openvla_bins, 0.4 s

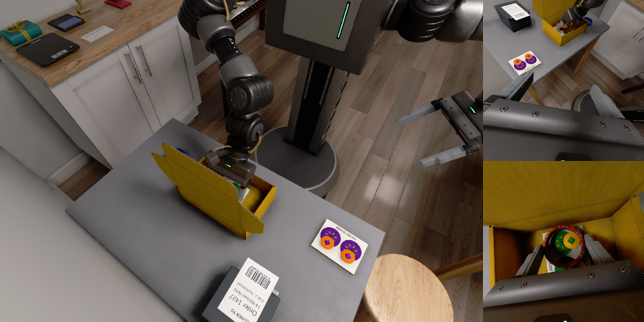R -52 98 673, -29 87 40, -84 -43 32, 78. L 389 -47 558, -77 40 50, -4 -81 59, 110. Base. Camera 640, -2 -58 -82

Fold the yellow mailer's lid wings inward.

128 128 128 128 129 128 218 128 128 128 128 128 128 255 128 128 128
